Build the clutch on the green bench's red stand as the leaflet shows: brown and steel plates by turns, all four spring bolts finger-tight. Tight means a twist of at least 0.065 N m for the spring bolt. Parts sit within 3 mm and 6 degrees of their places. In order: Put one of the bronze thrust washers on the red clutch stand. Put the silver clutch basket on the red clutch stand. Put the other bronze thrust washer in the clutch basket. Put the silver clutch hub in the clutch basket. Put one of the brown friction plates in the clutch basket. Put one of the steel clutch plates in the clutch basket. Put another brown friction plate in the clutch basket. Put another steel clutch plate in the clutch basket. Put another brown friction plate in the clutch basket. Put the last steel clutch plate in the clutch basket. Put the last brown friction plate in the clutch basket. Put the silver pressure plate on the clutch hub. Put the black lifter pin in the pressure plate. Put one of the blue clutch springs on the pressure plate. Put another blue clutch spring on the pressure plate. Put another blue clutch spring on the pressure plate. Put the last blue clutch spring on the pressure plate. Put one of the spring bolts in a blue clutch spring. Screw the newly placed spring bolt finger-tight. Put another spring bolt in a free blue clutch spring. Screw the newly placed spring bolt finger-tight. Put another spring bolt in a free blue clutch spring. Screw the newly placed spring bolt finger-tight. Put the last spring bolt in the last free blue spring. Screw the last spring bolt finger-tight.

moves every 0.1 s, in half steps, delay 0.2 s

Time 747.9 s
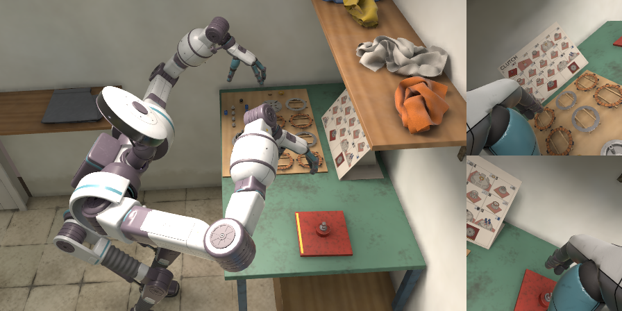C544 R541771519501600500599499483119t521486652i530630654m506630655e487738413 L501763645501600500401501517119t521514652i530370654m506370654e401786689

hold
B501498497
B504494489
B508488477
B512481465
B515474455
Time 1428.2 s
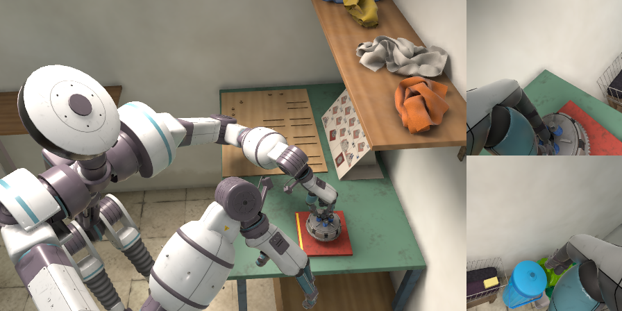C544 R520721378501600500575499434119t521486652i530630654m506630655e425723328 L565804489501600499403501523000t523457653i525429655m509445587e474784586

hold
Lt500490497
Li502512496
hold
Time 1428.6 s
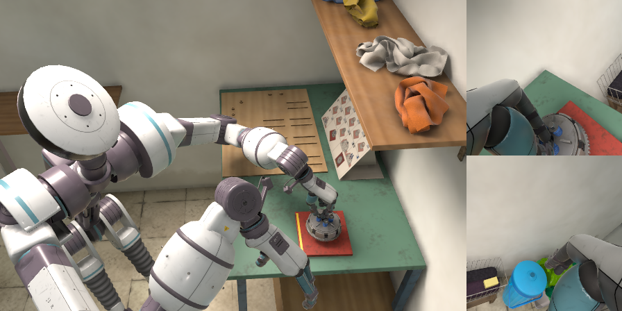C544 R520721378501600500575499434119t521486652i530630654m506630655e425723328 L564803489501600499403501523000t521456653i524430655m509445587e474784586

Lt500489497
hold
Lt503490498i502510497
Lt502494499i501506498
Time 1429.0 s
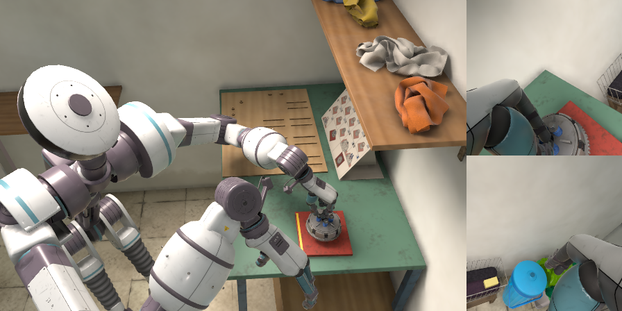C544 R520721378501600500575499434119t521486652i530630654m506630655e425723328 L565803489501600499403501523000t520456653i525430655m509445587e474784586

Lt501502499i501499499
Lt499505500i501495500
hold
Lt500504500i500497500
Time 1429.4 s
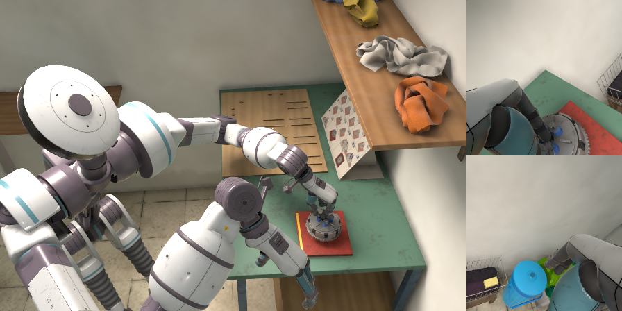C544 R520721378501600500575499434119t521486652i530630654m506630655e425723328 L564803489501600499403501523000t521456653i525429655m509445587e474784586

Li499499500
Lt501501500
Lt500499500i501500500
Li499499500m500501503
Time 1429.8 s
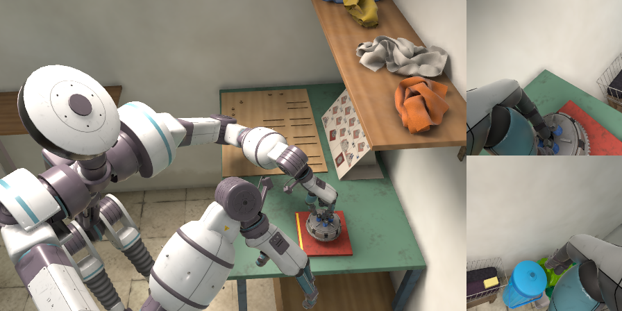C544 R520721378501600500575499434119t521486652i530630654m506630655e425723328 L564804489500600499403501523006t520461653i525425655m509445587e474784586

Lt501499501i498499500m500501506
Lt501501501i498500500
Lt501498500i500504500
Lt500494500i500505500
Lt500494500i500506500
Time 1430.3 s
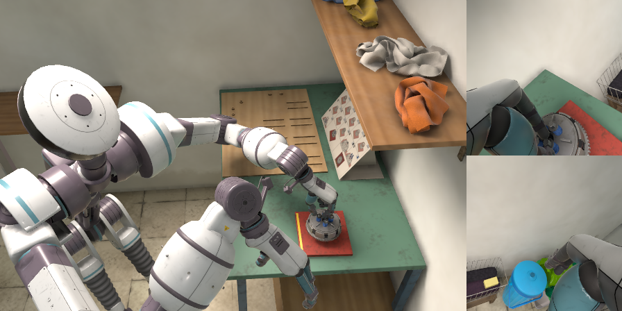C544 R520721378501600500575499434119t521486652i530630654m506630655e425723328 L564804489500600499403501523005t521461653i524424655m509446593e474784586

Lt500495500i500500499
Lt501498499i501504499
Lt501495498i501508498m500500497
Li501508498m500501496
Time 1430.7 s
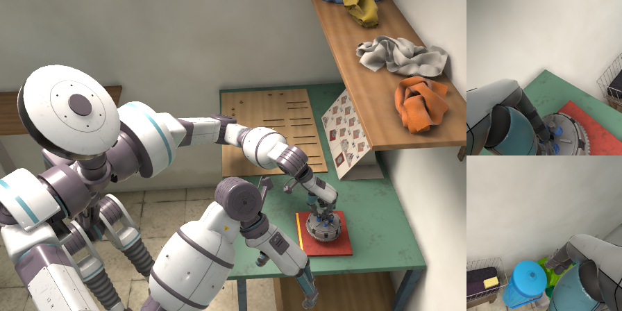C544 R520721378501600500575499434119t521486652i530630654m506630655e425723328 L564803489501600499403501523000t521457654i524427655m509446593e475784586

Lt500495498
Lt500494498i501507498m500500496
Lt500493498i501507498m500500496
Lt501492498i501508498m500500496
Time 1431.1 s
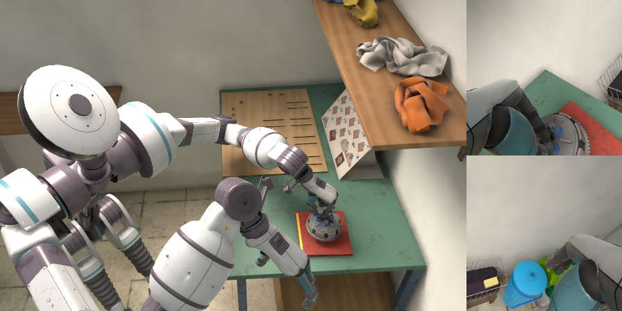C544 R520721378501600500575499434119t521486652i530630654m506630655e425723328 L565804489501600499403501523000t521456653i524429655m509447589e474784586

Lt501491498i501509497m500500496
hold
Li502510497m500500496
hold
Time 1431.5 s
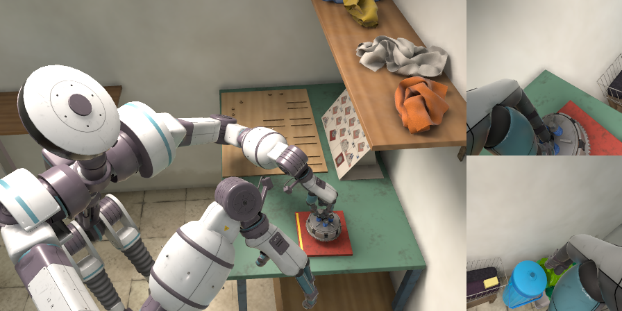C544 R520721378501600500575499434119t521486652i530630654m506630655e425723328 L565803489501600499403501523000t521456653i524430655m509446584e474784586

Lt501491497m500499497
hold
hold
Lm500499498
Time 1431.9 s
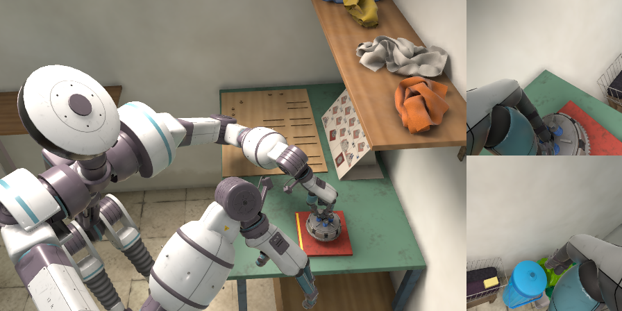C544 R520721378501600500575499434119t521486652i530630654m506630655e425723328 L565803489501600499403501523000t521455653i525430655m509445580e474784586

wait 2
Li501508498m500500501
Lt500502500i501498500m500501503
Lt500505500i501495500m500501504
Li500496500m500500504
Lm500500503
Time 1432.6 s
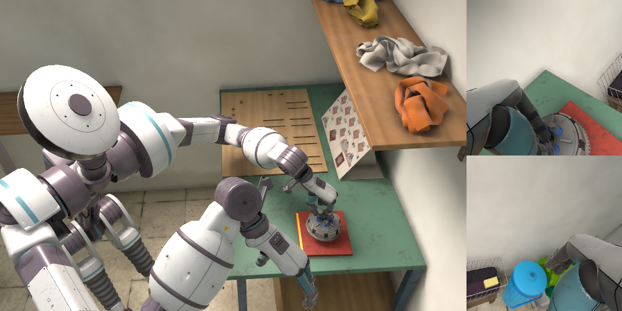C544 R520721378501600500575499434119t521486652i530630654m506630655e425723328 L564803489501600499403501523000t521456653i525429655m509445580e474784586

Lt501501500i499499500m500500503
hold
Lt501497499i499503499m500500502
Lt501492499i500509499
Lt501487498i501513498
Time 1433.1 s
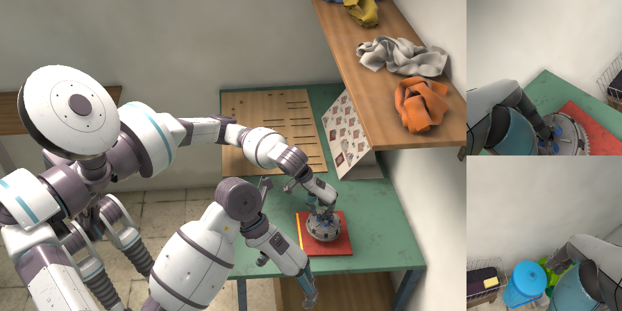C544 R520721378501600500575499434119t521486652i530630654m506630655e425723328 L564804489500600499403501523004t522460653i525425655m509445585e474784586

Lt499487498i502514497m500500501
hold
Lt499489497i503512496
Lt498488497
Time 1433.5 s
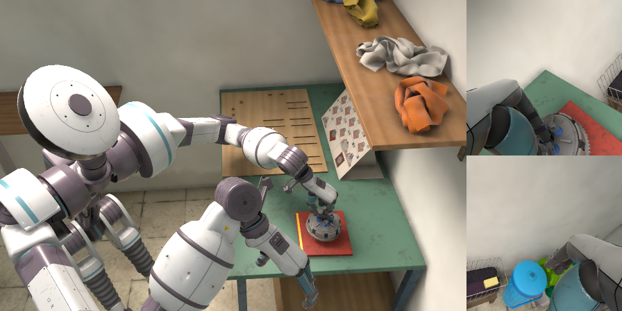C544 R520721378501600500575499434119t521486652i530630654m506630655e425723328 L564803489501600499403501523000t522455653i524430656m509445586e475784586

Lt498487497i504513496m500500501
Li504513496
Lt499486497
Lt500486497i502513496
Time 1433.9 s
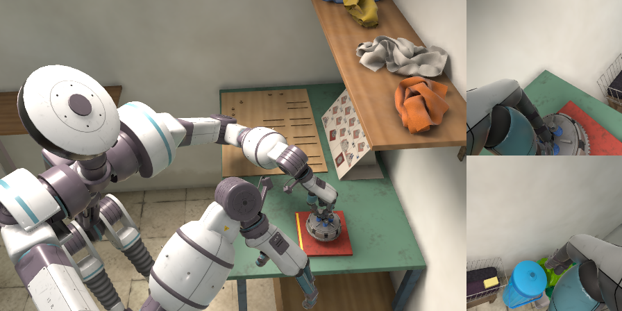C544 R520721378501600500575499434119t521486652i530630654m506630655e425723328 L564803489501600499403501523000t519455653i526430656m509445587e474784586

Li501513496
Lt496497499i503504499
Lt495499500i504501500
Lt494501500i504499500
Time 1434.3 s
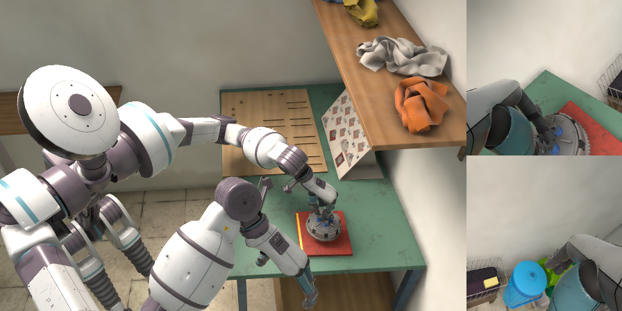C544 R520721378501600500575499434119t521486652i530630654m506630655e425723328 L564803489501600499403501523000t514451653i532433656m509445587e474784586

Lt497503500i502497500
Lt503506500i497494500
Lt510508500i492493500
Lt512507500i489493500
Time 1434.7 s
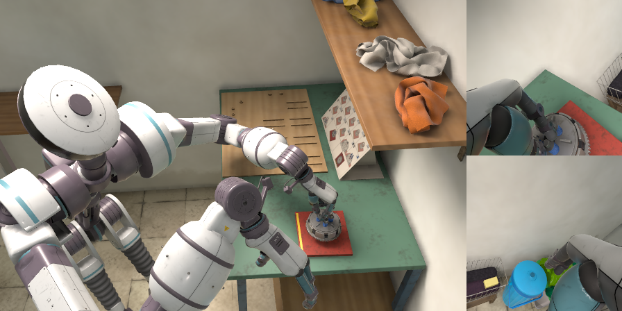C544 R520721378501600500575499434119t521486652i530630654m506630655e425723328 L564804489500600499403501523000t508451653i536433655m509445587e474784586

Lt510503499i492497500
Lt506496499i496505499
Lt503489498i500511498
Lt502487497i501514497
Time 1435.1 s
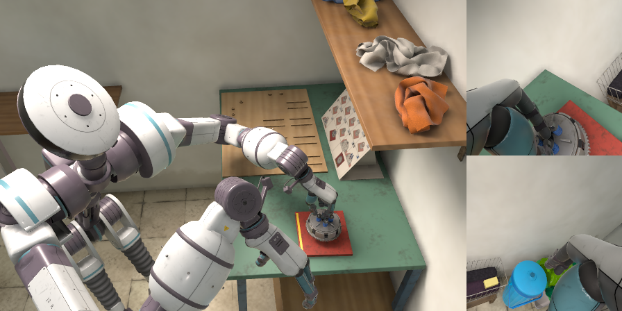C544 R520721378501600500575499434119t521486652i530630654m506630655e425723328 L564804489500600499403501523003t520459653i526426655m509445587e474784586

Lt499488497
Li502512496
Lt498488497i503512496
Lt498487497i504512496
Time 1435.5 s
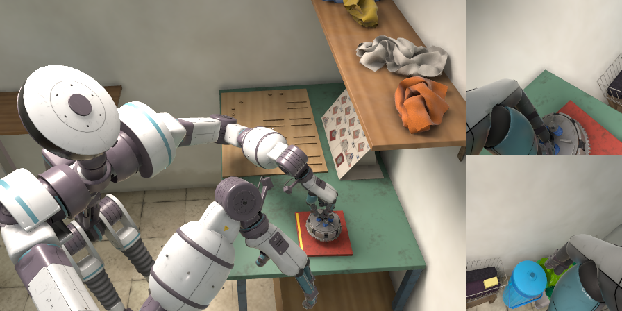C544 R520721378501600500575499434119t521486652i530630654m506630655e425723328 L564803489501600499403501523000t522455653i524430655m509445587e474784586

Li504512496
Lt499486497i504513496
Lt500486497
Li501513497
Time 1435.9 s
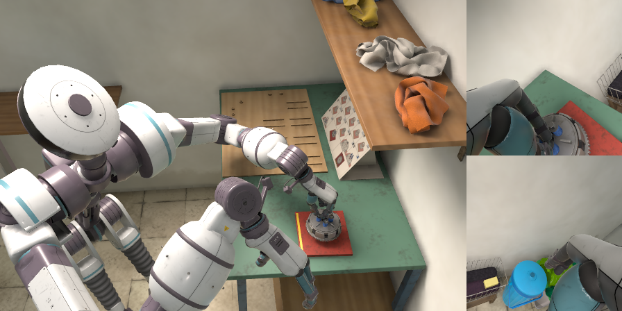C544 R520721378501600500575499434119t521486652i530630654m506630655e425723328 L564803489501600499403501523000t518454653i528431655m509445587e474784586

Lt502487498i500513497
Lt495498500i503502500
Lt494500499i505500499
Lt495502499i504498499
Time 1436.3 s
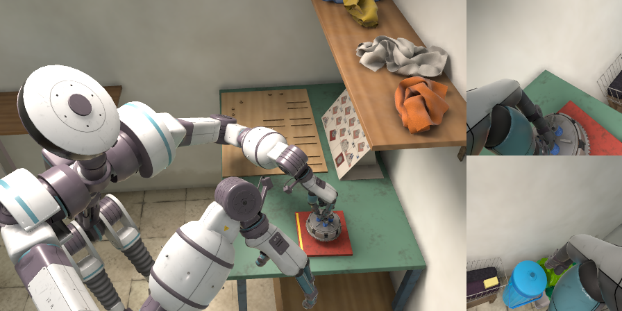C544 R520721378501600500575499434119t521486652i530630654m506630655e425723328 L564803489501600499403501523000t514451653i532433656m509445587e474784586

Lt500505500i500495500
Lt507508500i494492500
Lt511508500i489492500
Lt511505500i490495500
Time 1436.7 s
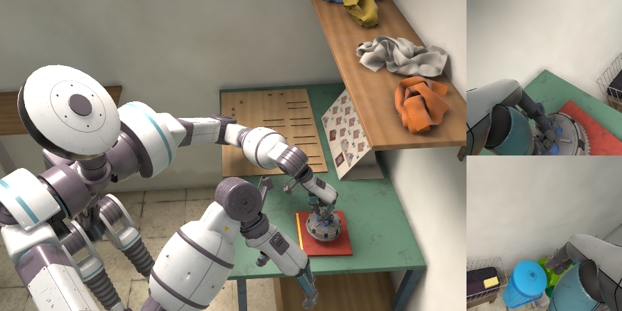C544 R520721378501600500575499434119t521486652i530630654m506630655e425723328 L564804489500600499403501523000t509452653i537433655m509445587e474784586

Lt507499500i494501500
Lt504491498i498509498
Lt503487497i501513497
Lt500488497i502513497
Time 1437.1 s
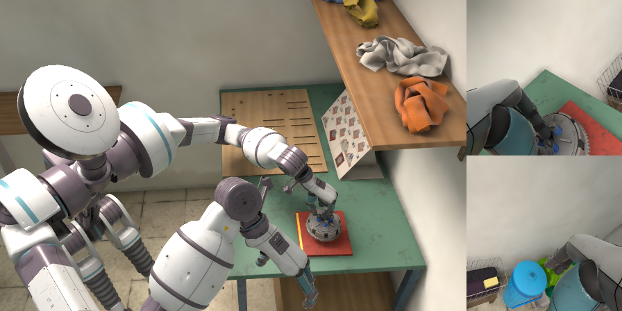C544 R520721378501600500575499434119t521486652i530630654m506630655e425723328 L564804489500600499403501523003t521459653i525426655m509445587e474784586

Lt499488497i502512497
Lt498488497
Li503512496
Lt499487497i504512496
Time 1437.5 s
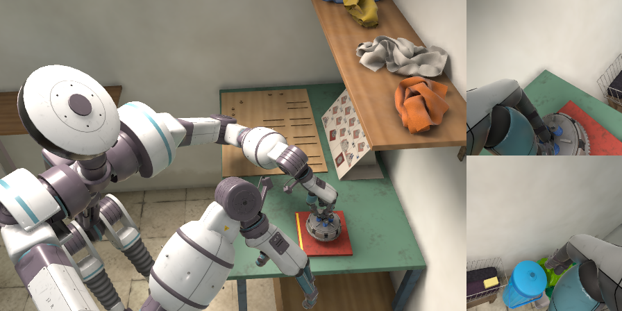C544 R520721378501600500575499434119t521486652i530630654m506630655e425723328 L564803489501600499403501523000t521455653i525430655m509445587e474784586

Lt499486497i504513496
Li503513496
Lt500486498i502513497
hold
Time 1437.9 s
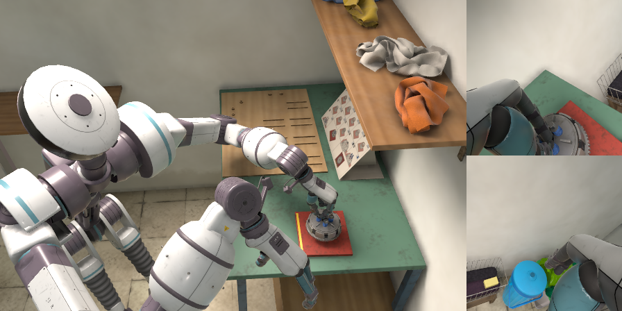C544 R520721378501600500575499434119t521486652i530630654m506630655e425723328 L564803489501600499403501523000t518454653i528431655m509445587e474784586

Lt496497500i503503500
Lt494500499i504501499
Lt494501499i505500499
Lt498504499i502497499
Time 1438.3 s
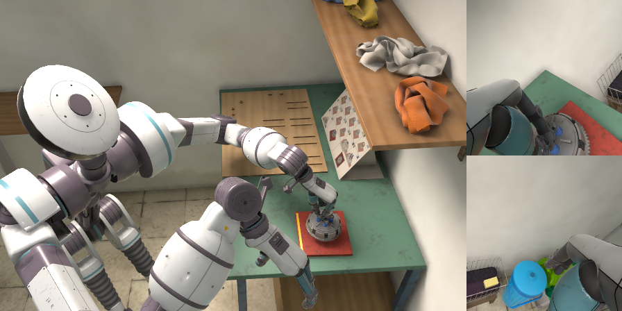C544 R520721378501600500575499434119t521486652i530630654m506630655e425723328 L564803489501600499403501523000t513451654i533433656m509445587e474784586

Lt504507500i496494500
Lt511508500i491492500
Lt512507500i489493500
Lt509501500i492498500
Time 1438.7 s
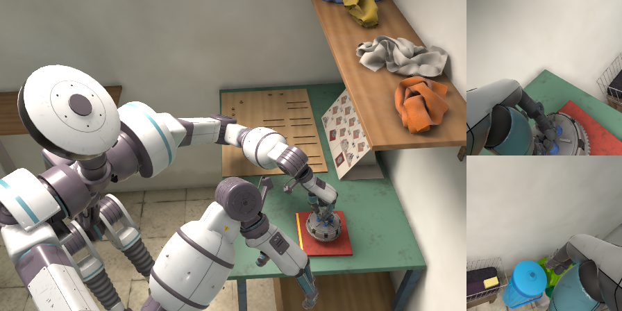C544 R520721378501600500575499434119t521486652i530630654m506630655e425723328 L564804489500600499403501523000t510454653i535432655m509445587e474784586

Lt505494499i497506499
Lt503488498i501512498
Lt502487497i502513497
Lt499488497i502512497
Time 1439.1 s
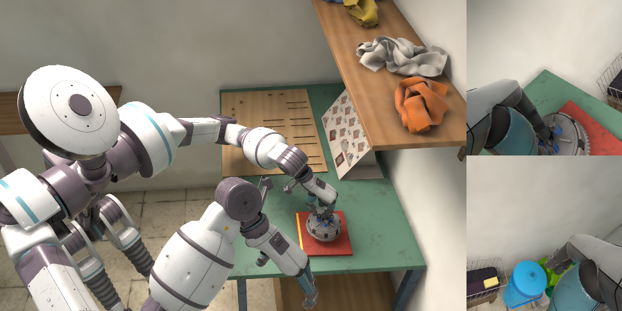C544 R520721378501600500575499434119t521486652i530630654m506630655e425723328 L565804489500600499403501523000t522457653i525428655m509445587e474784586

L500502500i502512496
Lt498488497
Lt499487497i503512496
Lt499487497i504512496
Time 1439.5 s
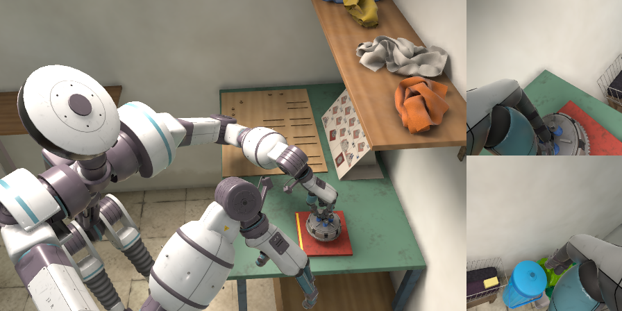C544 R520721378501600500575499434119t521486652i530630654m506630655e425723328 L564804489501600499403501523000t521455653i525430655m509445587e474784586

Lt500486497i504513497
Lt500486498
Li501513497
Lt502487497
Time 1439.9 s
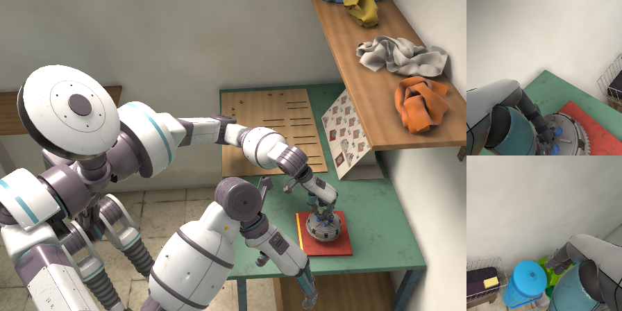C544 R520721378501600500575499434119t521486652i530630654m506630655e425723328 L564803489501600499403501523000t517453653i530431655m509445587e474784586

Lt495499499i503501499
Lt494501499i504499499
Lt496503500i503497500
Lt502506500i499494500
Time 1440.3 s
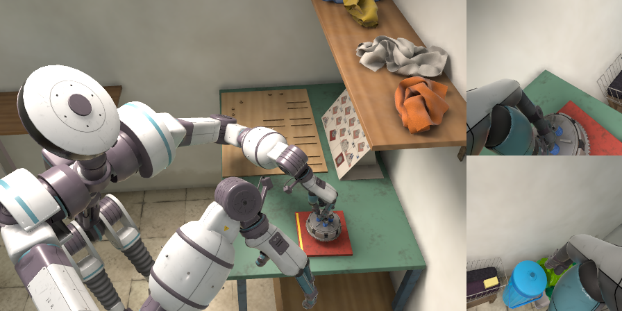C544 R520721378501600500575499434119t521486652i530630654m506630655e425723328 L564803489501600499403501523000t512450653i534435656m509445587e474784586

Lt508508500i493492500
Lt512508500i489492500
Lt510504500i491495501
Lt506497499i495503499
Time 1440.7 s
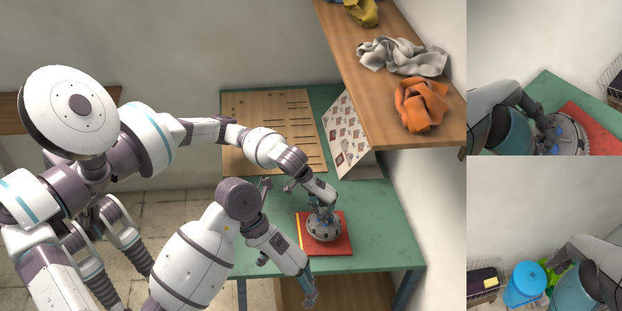C544 R520721378501600500575499434119t521486652i530630654m506630655e425723328 L564804489500600499403501523000t512455653i533431655m509445587e474784586

Lt503490498i499511498
Lt502486497i501514497
Lt499488497i502513497
hold
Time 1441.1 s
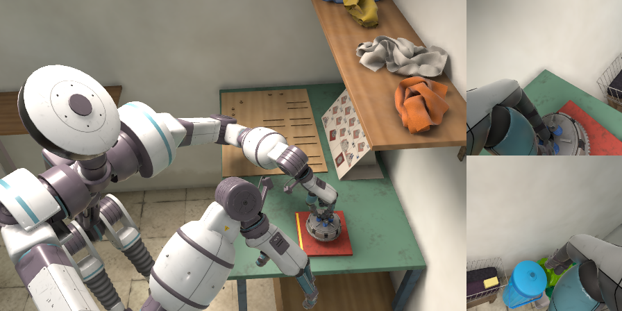C544 R520721378501600500575499434119t521486652i530630654m506630655e425723328 L565804489500600499403501523000t522457652i525428655m509445587e474784586

Lt499488497i503512496
Lt499488497i503512496
Lt499487497i504512496
Lt499486497i504512496
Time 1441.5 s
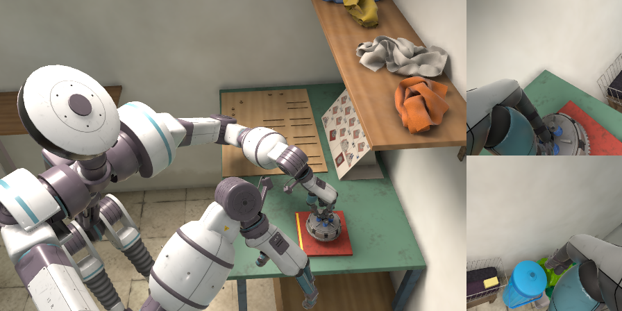C544 R520721378501600500575499434119t521486652i530630654m506630655e425723328 L565804489501600499403501523000t520455653i525430655m509445587e474784586

Li503513496
Lt500486498i501513497
Li500513497
Lt496498500i502502500
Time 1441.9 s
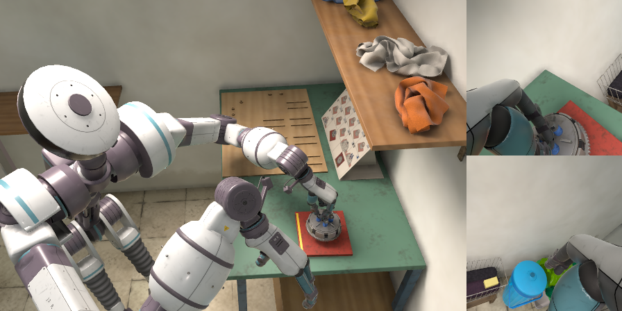C544 R520721378501600500575499434119t521486652i530630654m506630655e425723328 L564803489501600499403501523000t516453653i531432655m509445587e474784586

Lt494500499i504500499
Lt495502499i504498499
Lt499505500i501496500
Lt505508500i495493500
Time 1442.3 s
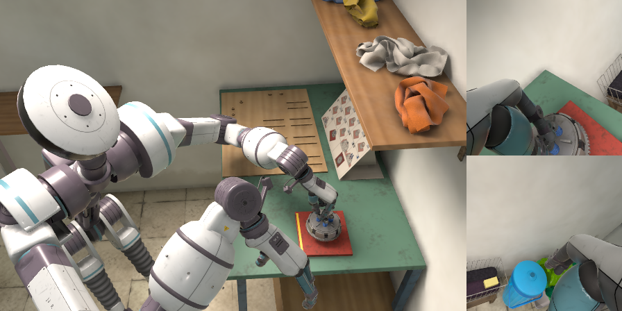C544 R520721378501600500575499434119t521486652i530630654m506630655e425723328 L564803489501600499403501523000t511450653i534434656m509445587e474784586

Lt511508500i490492500
Lt512506500i490493500
Lt508500500i493499500
Lt505493499i498508499
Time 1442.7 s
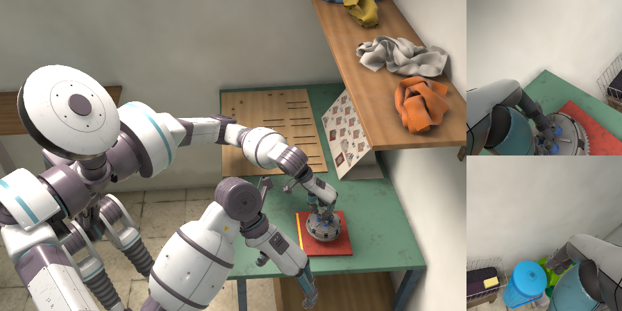C544 R520721378501600500575499434119t521486652i530630654m506630655e425723328 L564804489501600499403501523000t514457653i531429655m509445587e474784586

Lt503487497i501513497
Lt500487497i502514497
Lt499488497
hold
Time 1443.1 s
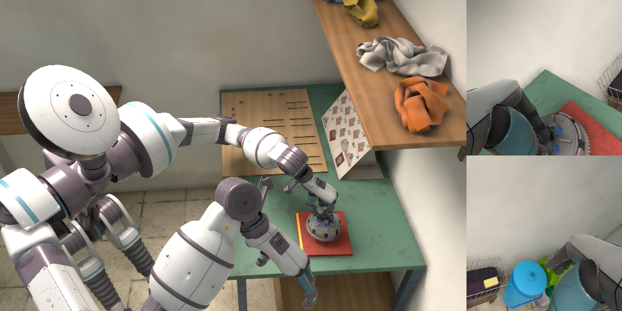C544 R520721378501600500575499434119t521486652i530630654m506630655e425723328 L565804489501600499403501523000t522456653i525429655m509445587e474784586

Lt499488497i503512496
Lt499487497i504512496
Lt499486497
Li503513496
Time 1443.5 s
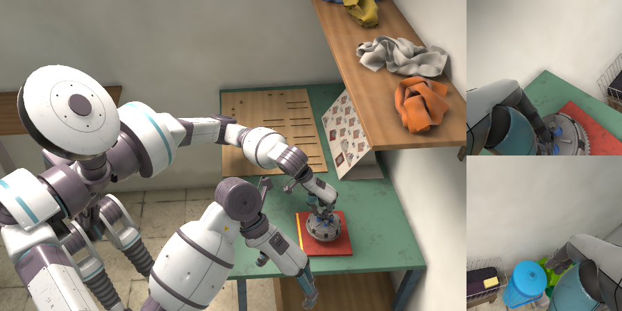C544 R520721378501600500575499434119t521486652i530630654m506630655e425723328 L565804489501600499403501523000t519455653i526431655m509445587e474784586

Lt501486497
Lt501486497i501513496
Lt496497500i502503500
Lt495499500i504501500
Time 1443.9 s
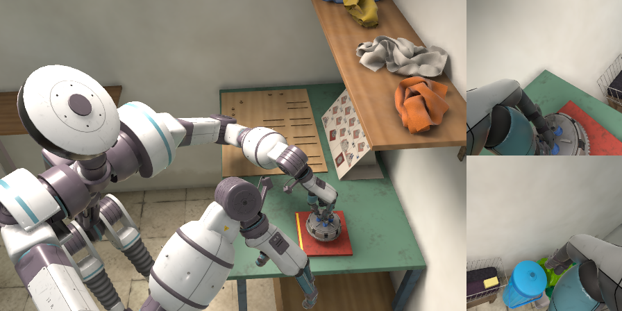C544 R520721378501600500575499434119t521486652i530630654m506630655e425723328 L564803489501600499403501523000t515452653i532433655m509445587e474784586

Lt494501500i504499500
L500504500t497503499i502498499
Lt503506500i497494500
Lt509508500i492492500
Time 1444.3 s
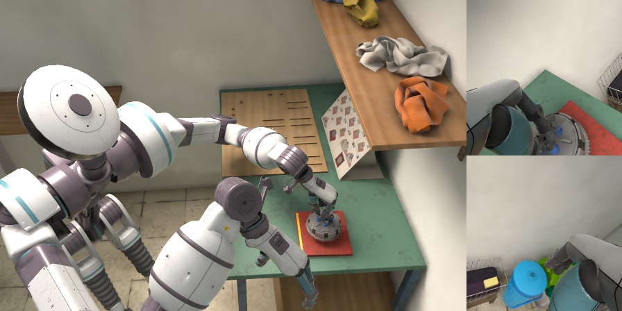C544 R520721378501600500575499434119t521486652i530630654m506630655e425723328 L564804489501600499403501523000t510451653i536434656m509445587e474784586

Lt512507500i489492500
Lt510503499i492496500
Lt506496499i496504499
Lt503489498i500511498
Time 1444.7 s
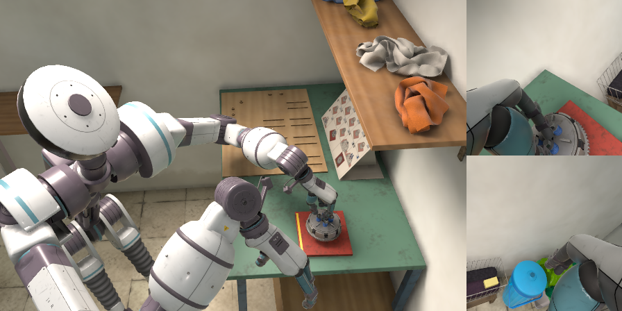C544 R520721378501600500575499434119t521486652i530630654m506630655e425723328 L564804489501600499403501523001t517458653i529427655m509445587e474784586

Lt502487498i501514498
Lt499488497i502513497
hold
Lt498488497i503512496
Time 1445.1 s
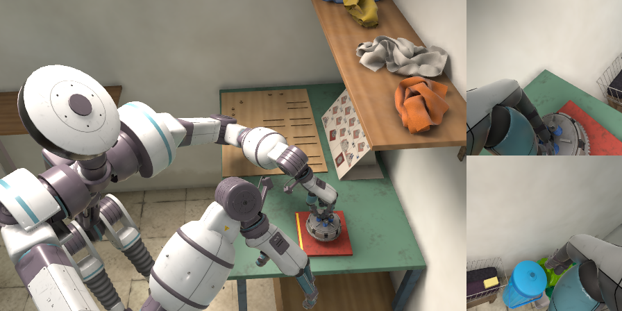C544 R520721378501600500575499434119t521486652i530630654m506630655e425723328 L565804489501600499403501523000t522456653i524429655m509445587e474784586

Lt499487497i504512496
Lt499486497
Lt499486497i503512496
Lt500486497i502513496
